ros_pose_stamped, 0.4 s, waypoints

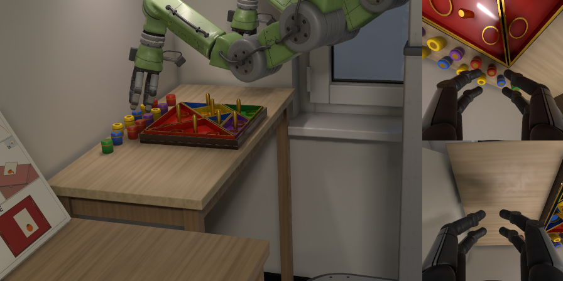R 445 -336 854, 17 0 -98, 0 100 0, 24, tips 18 -20 146, 18 20 146, -18 20 146, -18 -20 146. L 584 52 833, 25 13 -96, -50 87 -2, 38, tips 19 27 147, 18 -27 147, -18 -27 146, -18 26 146. Base. Camera -202 1566 1340, 35 -87 -34, -94 -35 -6
right_pose: {position: {x: 0.4447, y: -0.3365, z: 0.8535}, orientation: {x: -0.001, y: 0.996, z: 0.002, w: 0.088}}
right_gripper: {position: 0.0236}
right_thumb: {thumb_x: 0.0181, thumb_y: -0.0196, thumb_z: 0.1464}
right_index: {index_x: 0.0184, index_y: 0.0200, index_z: 0.1462}
right_middle: {middle_x: -0.0184, middle_y: 0.0196, middle_z: 0.1464}
right_ring: {ring_x: -0.0184, ring_y: -0.0196, ring_z: 0.1463}
left_pose: {position: {x: 0.5841, y: 0.0518, z: 0.8332}, orientation: {x: -0.258, y: 0.956, z: 0.028, w: 0.138}}
left_gripper: {position: 0.0382}
left_thumb: {thumb_x: 0.0187, thumb_y: 0.0270, thumb_z: 0.1466}
left_index: {index_x: 0.0184, index_y: -0.0272, index_z: 0.1470}
left_middle: {middle_x: -0.0184, middle_y: -0.0266, middle_z: 0.1464}
left_ring: {ring_x: -0.0184, ring_y: 0.0263, ring_z: 0.1461}
base: {forward: 0.0000, left: 0.0000, turn_left: 0.000}

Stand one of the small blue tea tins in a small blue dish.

right_gripper: {position: 0.0241}
right_thumb: {thumb_x: 0.0180, thumb_y: -0.0196, thumb_z: 0.1463}
right_index: {index_x: 0.0184, index_y: 0.0199, index_z: 0.1463}
right_middle: {middle_x: -0.0184, middle_y: 0.0193, middle_z: 0.1468}
right_ring: {ring_x: -0.0184, ring_y: -0.0193, ring_z: 0.1468}
left_pose: {position: {x: 0.6384, y: 0.1110, z: 0.8120}, orientation: {x: -0.204, y: 0.964, z: 0.033, w: 0.165}}
left_gripper: {position: 0.0386}
left_thumb: {thumb_x: 0.0187, thumb_y: 0.0271, thumb_z: 0.1466}
left_index: {index_x: 0.0184, index_y: -0.0282, index_z: 0.1470}
left_middle: {middle_x: -0.0184, middle_y: -0.0263, middle_z: 0.1462}
left_ring: {ring_x: -0.0184, ring_y: 0.0264, ring_z: 0.1461}
base: {forward: 0.0000, left: 0.0001, turn_left: 0.000}
